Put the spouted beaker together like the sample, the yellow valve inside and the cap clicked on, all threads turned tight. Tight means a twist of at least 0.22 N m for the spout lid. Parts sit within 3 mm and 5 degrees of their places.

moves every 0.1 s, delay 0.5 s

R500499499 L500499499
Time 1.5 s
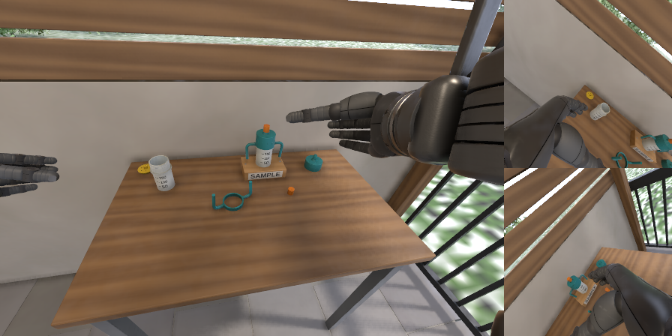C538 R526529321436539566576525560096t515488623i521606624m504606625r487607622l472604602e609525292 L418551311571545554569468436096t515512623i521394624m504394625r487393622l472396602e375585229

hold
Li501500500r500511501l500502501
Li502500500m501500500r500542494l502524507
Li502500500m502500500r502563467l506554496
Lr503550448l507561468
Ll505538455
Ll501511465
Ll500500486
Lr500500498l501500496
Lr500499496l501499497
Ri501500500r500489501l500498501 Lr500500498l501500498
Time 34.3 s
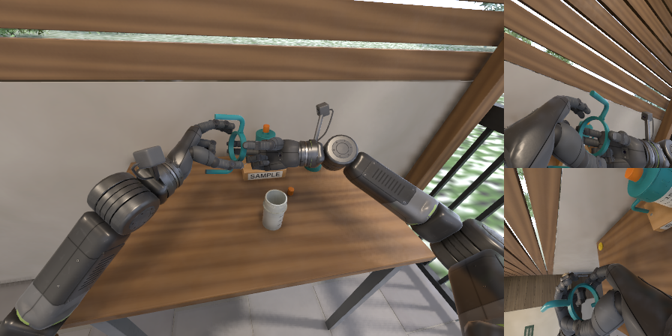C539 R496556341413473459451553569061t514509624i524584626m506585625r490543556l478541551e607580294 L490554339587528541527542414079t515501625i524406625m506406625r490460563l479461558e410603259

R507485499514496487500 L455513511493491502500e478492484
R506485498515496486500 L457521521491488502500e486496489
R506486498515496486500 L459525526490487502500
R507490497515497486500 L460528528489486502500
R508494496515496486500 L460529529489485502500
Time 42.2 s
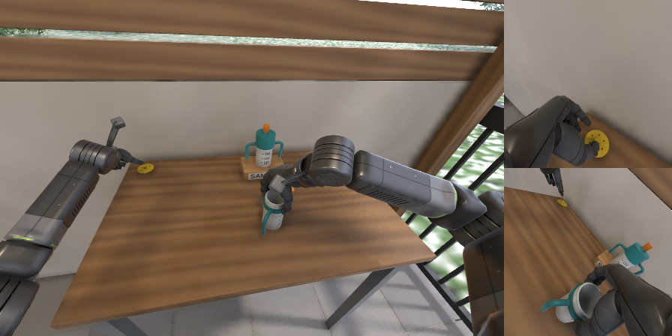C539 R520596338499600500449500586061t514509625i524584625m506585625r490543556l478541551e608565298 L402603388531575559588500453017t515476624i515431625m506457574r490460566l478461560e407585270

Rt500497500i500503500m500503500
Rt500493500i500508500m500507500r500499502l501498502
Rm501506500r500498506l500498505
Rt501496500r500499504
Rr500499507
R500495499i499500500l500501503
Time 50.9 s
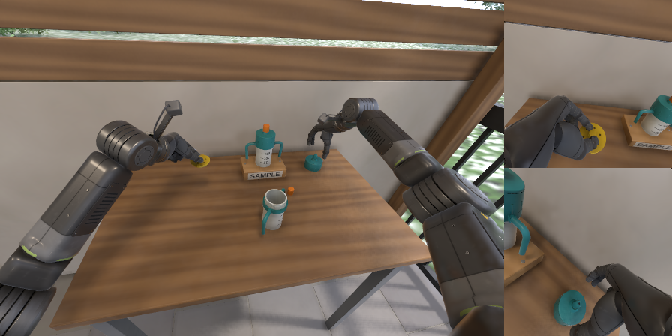C539 R568597407500600500470500596080t515499625i523594625m506594625r490540566l478539560e592562309 L469579361559574531547500412003t516467625i516442625m506456567r490459559l479460553e413588271

L550500476500513499500
L548505477500513500500
L544512479500512500500
L538515481500510500500
L528517486500507499500e507505499
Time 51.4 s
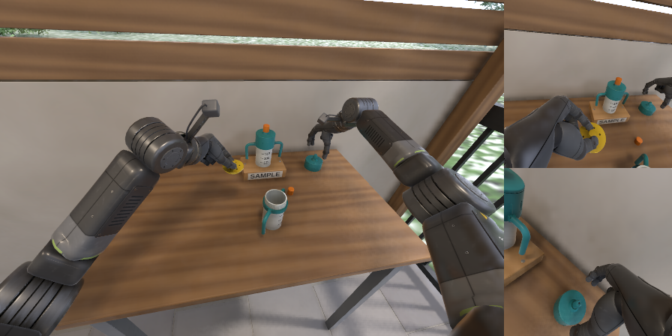C539 R567597407500600500470500596080t515499625i523594625m506594625r490540566l478539560e592562309 L494574349564575518526500404003t516467625i516442625m506456567r490459560l478460555e422587276

L518516490500505499500e498499500
L509512495e495497500
L503509497500501500500
hold
hold
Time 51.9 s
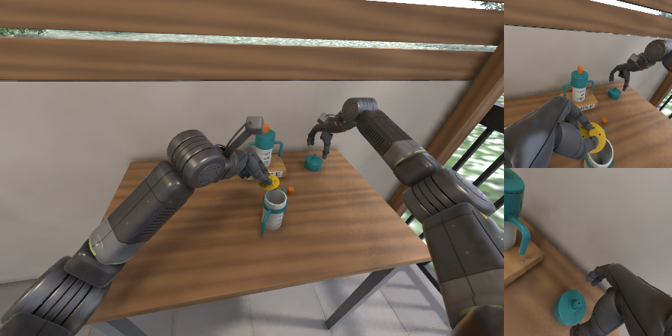C539 R567597407500600500470500596080t515499625i523594625m506594625r490540566l478539560e591562309 L515579339566575505507500400003t516467625i516442625m506456567r490459560l478460555e430590276

L499499499
hold
hold
Lt501495498m500500501r500500501
hold
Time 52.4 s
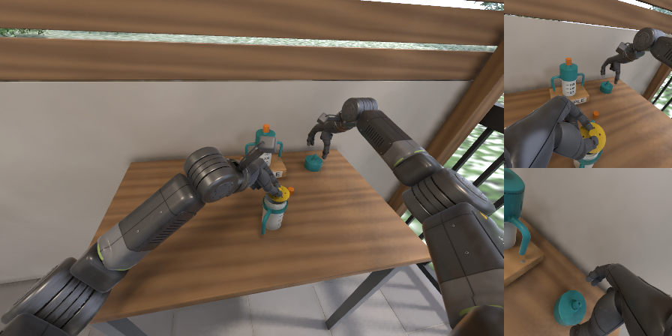C539 R567597407500600500470500596080t515499625i523594625m506594625r490540566l478539560e591562309 L519584337567574503504500400003t516467625i516442625m506456567r490459560l478460555e428589276

L499498499
hold
hold
L498499499
L497500499
L496501500499500500500
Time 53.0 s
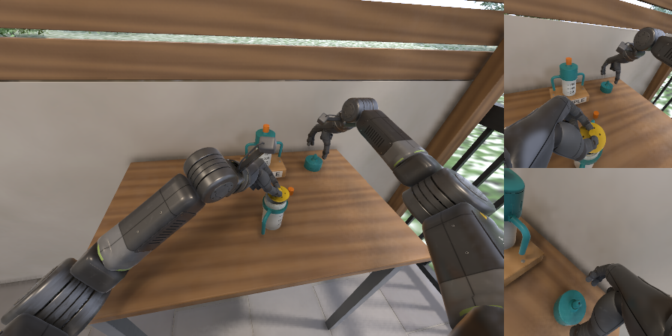C539 R567597407500600500470500596080t515499625i523594625m506594625r490540566l478539560e591562309 L519584337567574503504500400003t517467624i516442625m506456568r490459561l478460555e428589276

L497502500
L497503500
L498505499
L499505499
L500505498
L500504499
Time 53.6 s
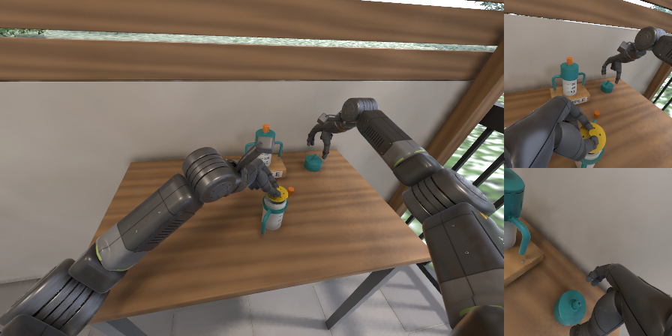C539 R567597407500600500470500596080t515499625i523594625m506594625r490540566l478539560e591562309 L518585338567574502504499400003t517467624i516442625m506456568r490459561l478460555e428590276

L499505499
L499504499
hold
L499498499
hold
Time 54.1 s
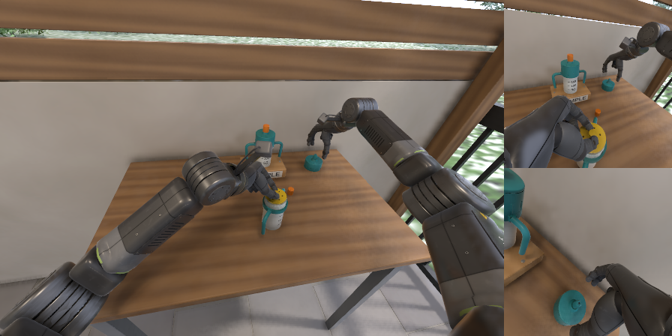C539 R567597407500600500470500596080t515499625i523594625m506594625r490540566l478539560e591562309 L518588338567574502504499400003t517467624i516442625m506456568r490459561l478460555e427591275

hold
hold
hold
hold
Lt500497500i500502500
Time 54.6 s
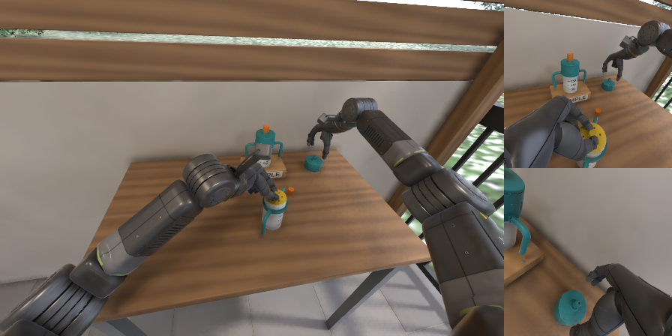C539 R567597407500600500470500596080t515499625i523594625m506594625r490540566l478539560e591562310 L518588338567574502504499400003t517467624i516442625m506456568r490459561l478460555e427592275

Lt499500500i501500500
Lt500501500i500499500
Lt501502500i500499500
Lt500502500i499498500
Lt500503500i499497500
Lt499506500i499492500m500500502r500500502l500500502
